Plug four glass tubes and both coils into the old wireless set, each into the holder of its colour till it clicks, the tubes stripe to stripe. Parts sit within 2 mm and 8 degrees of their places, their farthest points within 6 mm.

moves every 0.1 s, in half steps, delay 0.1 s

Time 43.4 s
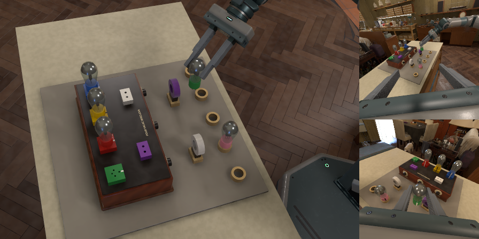C555 R523689418442558443430500572042e597668532 L608663342432542560566500575128e682701258

R428452398499526502500
R428470392499526502500
R425482390502524501500
R425490390502524501500
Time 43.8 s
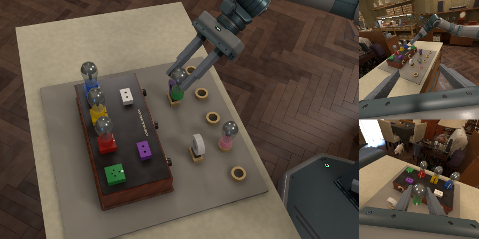C555 R509683400434558452441501581042e576682505 L608663342432542560566500575128e682701258

R425494390502524501500
R425494390500524503500
R423496391500524503500
R425498393500522503500
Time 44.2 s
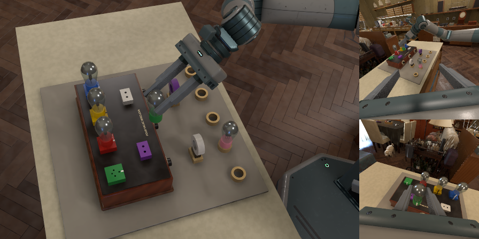C555 R495682381428558462453500588042e565685477 L608663342432542560566500575128e682701258

R427500397500522503500
R430506399500520503500
R435512406502518501500
R443516421500514503500
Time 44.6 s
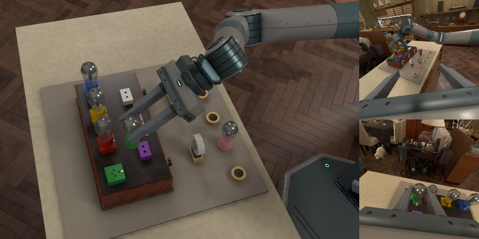C555 R482683363424558471464500593042e561683453 L608663342432542560566500575128e682701258

R454516437500510503500
R471514463
L503498503
hold
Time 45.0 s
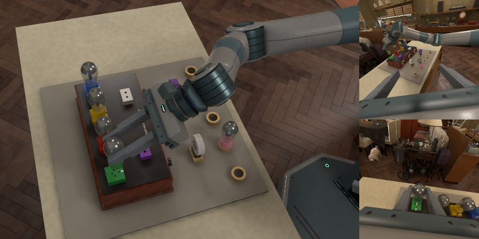C555 R476685354422558475469500595042e561681442 L608663341432542560566500575128e682701258

hold
hold
hold
hold
hold
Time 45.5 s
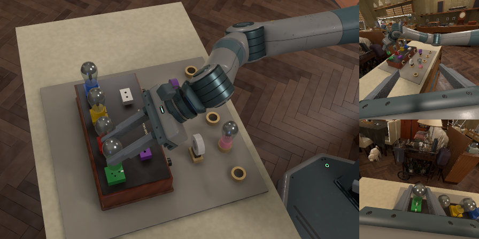C555 R476685354422558475469500595042e561682442 L608663342432542560566500575128e682701258

R500498503
hold
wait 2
R500520503
R500540503498500499500
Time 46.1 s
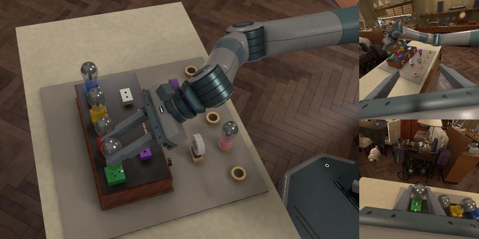C555 R476685355422558474469500595042e561682442 L608663342432542560566500575128e682701258

R500544503
R500530503
R502518501
R504510501
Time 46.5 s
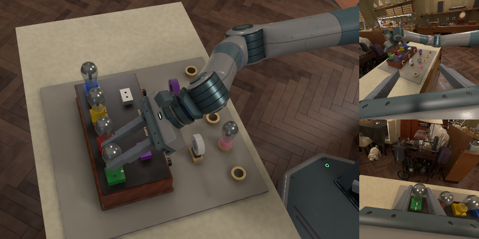C555 R475692355423558474469500595042e562686443 L608663342432542560566500575128e682701258

R504510501
R502510501
R502508501
hold
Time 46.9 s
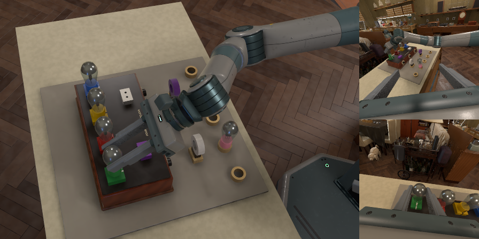C555 R475694355423558474469500595042e562687444 L608663342432542560566500575128e682701258

hold
hold
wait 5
R503508503
R503520503
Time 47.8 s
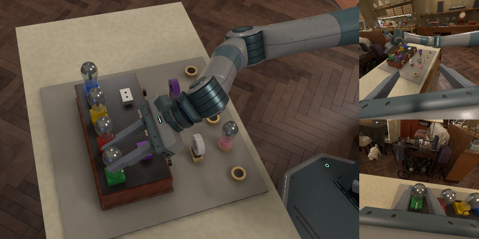C555 R475695355423558474469500595042e562687444 L608663342432542560566500575128e682701258

R502532501
R502536501
R502538501
R500536500
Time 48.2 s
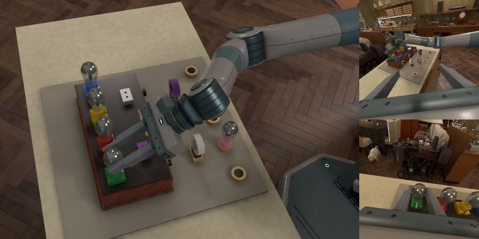C555 R475696355421556474468501595043e563689444 L608663342432542560566500575128e682701258

R502522501
R502506501
R502498501
R503494503
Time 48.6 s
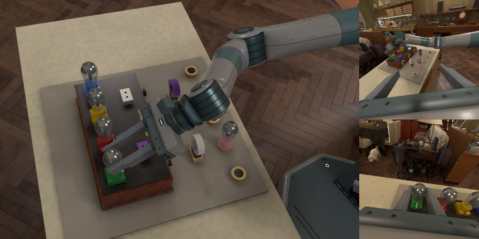C555 R475697355422556474468500595043e563689444 L608663342432542560566500575128e682701258

R502492501503500497500
hold
hold
hold
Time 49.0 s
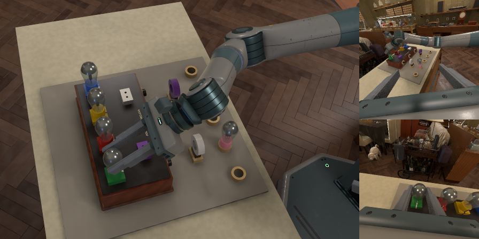C555 R475697355423558474468500595042e562688444 L608663342432542560566500575128e682701258

R502492501500500500524
hold
hold
hold
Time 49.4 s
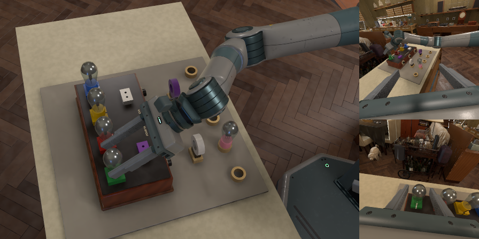C555 R475696355423558474468500595066e562687444 L608663342432542560566500575128e682701258

R504496501
R506482502
R509464505
R515434507
R518418507
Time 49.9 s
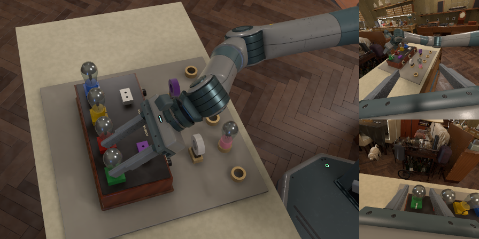C555 R476692355423558474468500595066e562685444 L608663342432542560566500575128e682701258

R516432505
hold
R504488501
hold
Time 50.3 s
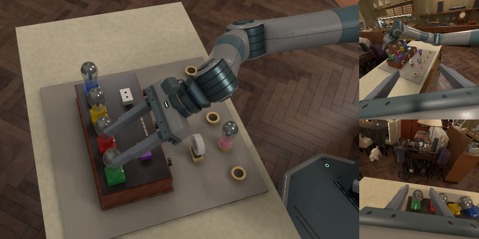C555 R478683356423558474468500595066e561681443 L608663342432542560566500575128e682701258

hold
R530512517495500496500
R560526531489500491503
R587540548483498486500
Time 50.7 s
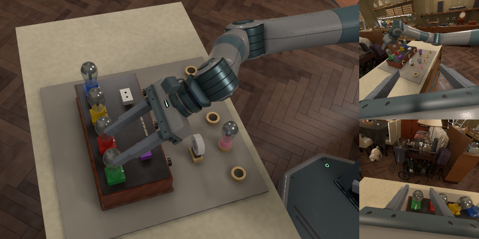C555 R481684357424559473468502595069e561683447 L608663341432542560566500575128e682701258

R602546555480498484500
R611550559478498480500e521556594
R614552559478498480505
R614552559478498480500
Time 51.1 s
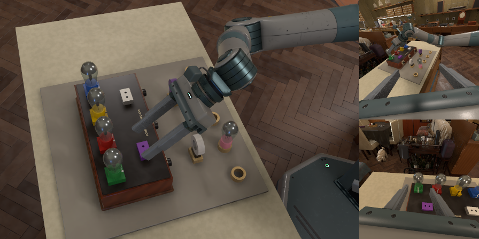C555 R498692366430562465468517593075e565693463 L608663342432542560566500575128e682701258

R616552558478496480500
R614552559478498480500
R611550557478498480503
R601544551481498482500
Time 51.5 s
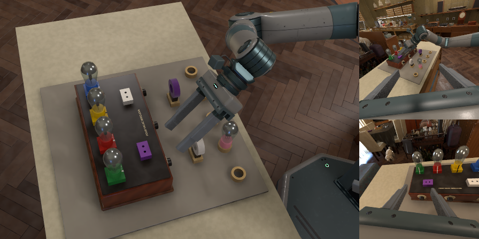C555 R517701376437564455470533590078e572702480 L608663342432542560566500575128e682701258

R585536541484498485500
R555522527490498490500
hold
R510502503
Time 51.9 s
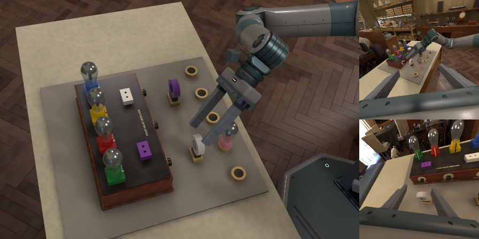C555 R530707382443564449472543586077e578706489 L608663342432542560566500575128e682701258

hold
hold
R498520499
R494544495e514518509
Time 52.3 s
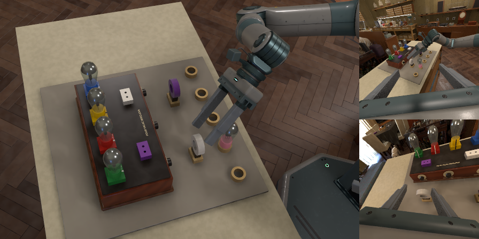C555 R531707382443565449472543586077e578706490 L608663342432542560566500575128e682701258

R491564492
R491564492
R495552493
R497536495
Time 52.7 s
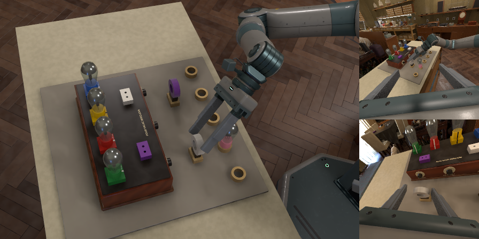C555 R529718381444565449472543586077e581711491 L608663342432542560566500575128e682701258

R500518497499500502500
hold
R503500500
R502498501500500500460
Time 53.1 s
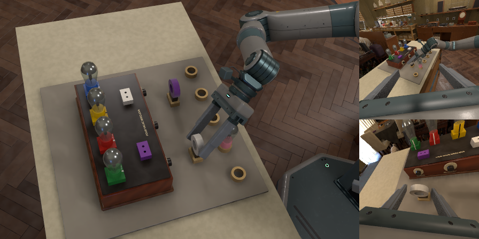C555 R529721381443564449472544585077e582712491 L608663342432542560566500575128e682701258

R502498501500500500460
R502498501500500500460
R502498501500500500490
R503498500500500500490
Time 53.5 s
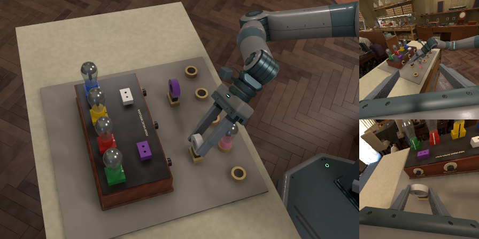C555 R528722381443564449472544586055e582712492 L608663342432542560566500575128e682701258

R503498500500500500490
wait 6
R501498498
hold
hold
R503480500
R500458503
R490426510
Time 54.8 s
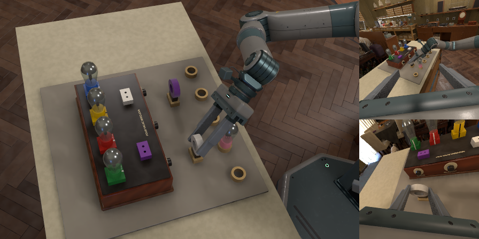C555 R528720381443564449472544586055e581711491 L608663342432542560566500575128e682701258

R478404518
R463390527
R451388535
R435398545
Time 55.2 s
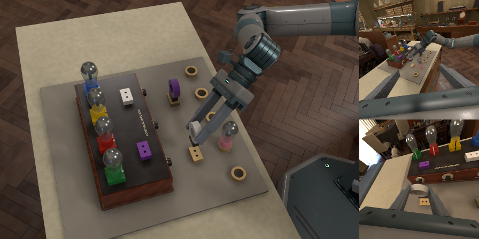C555 R524704384443564449472544586055e576702490 L608663342432542560566500575128e682701258

R422414555
R407438564
R399458570
R394476574
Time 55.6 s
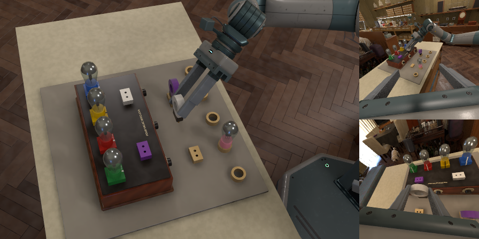C555 R510691393444565448472544585055e574693494 L608663342432542560566500575128e682701258

R393486575
R395494572
R401502569
R417510558
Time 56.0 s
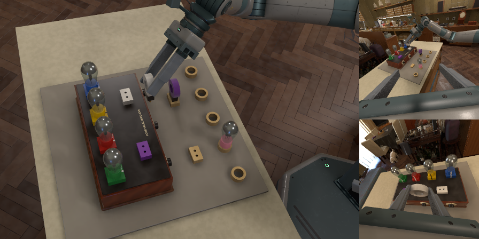C555 R491689406444565448472544585055e574690497 L608663342432542560566500575128e682701258

R434516547
R462510528
R484504513
hold
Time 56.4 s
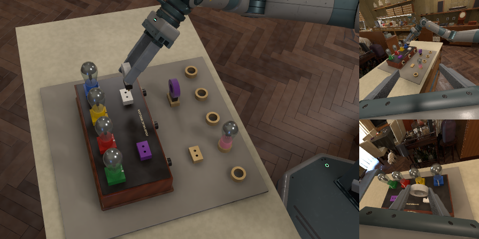C555 R480692414444564448472544585055e574689497 L608663342432542560566500575128e682701258

hold
hold
hold
R503520500
R502540501
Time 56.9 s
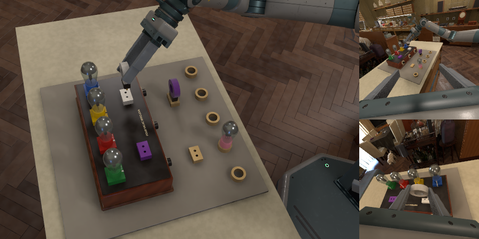C555 R479692414443564449472544585055e574690497 L608663342432542560566500575128e682701258

R502542501
R502528501
R503516500
R503510500
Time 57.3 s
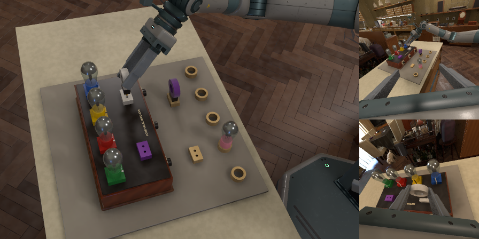C555 R479699415444564448472544585055e576693499 L608663342432542560566500575128e682701258

R504510498
R503510500
hold
hold
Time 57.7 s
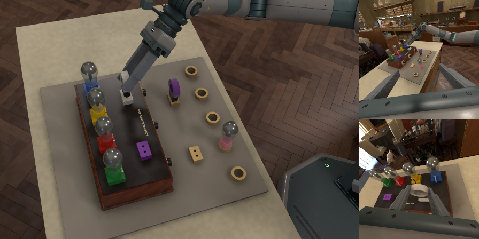C555 R479701414443564449472544585055e576693499 L608663342432542560566500575128e682701258

hold
hold
hold
R506496499
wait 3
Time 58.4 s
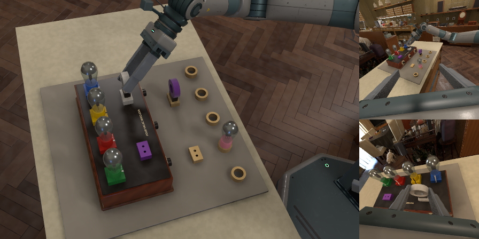C555 R479701414443564449472544585055e577694499 L608663342432542560566500575128e682701258

R503508500
R503522500
R503534500
R504540498
R503542500
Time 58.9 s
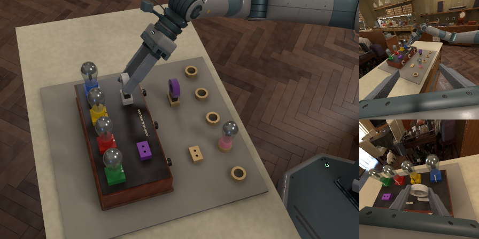C555 R479703415442563448471544585055e578695500 L608663342432542560566500575128e682701258

R503538500
R504522498
R504506498
R504498498
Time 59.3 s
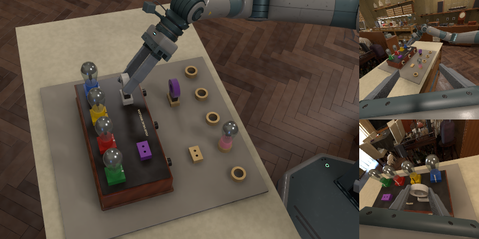C555 R479703414441562448471544585055e578695500 L608663342432542560566500575128e682702258

R506492499
hold
hold
hold
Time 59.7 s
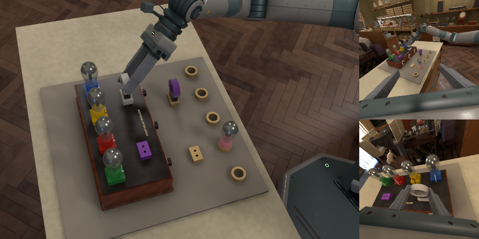C555 R479703414443564448471544585055e577694500 L607663342432542560566500575128e682701258

R504492501501500498523
hold
hold
hold
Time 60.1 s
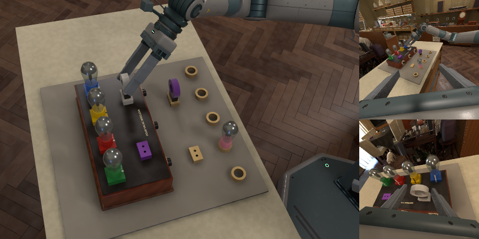C555 R480702415443564448472543585078e577694499 L608663342432542560566500575128e682701258

R503490500
R506474502
R511448506
R515420510
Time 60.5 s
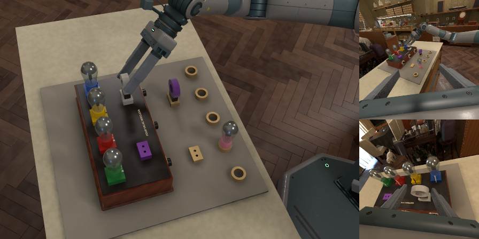C555 R480699415444565449472543586078e576692499 L608663342432542560566500575128e682701258

R515420510
R511446506
hold
R503494500
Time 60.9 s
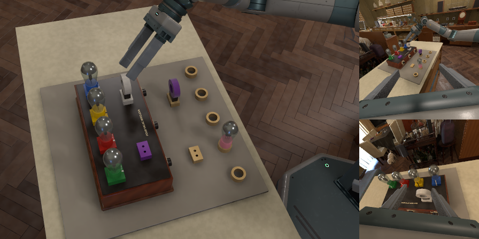C555 R482689416444565449472543586078e575688499 L608663342432542560566500575128e682701258

hold
hold
R536514513509502508500
R568534527521502515500
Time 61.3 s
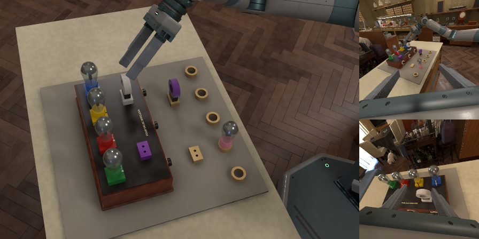C555 R482689417443565450472542586078e575688501 L608663342432542560566500575128e682701258

R593548537529502518500
R599550539533502519500
R599552537533502519500
R599554537533500519500
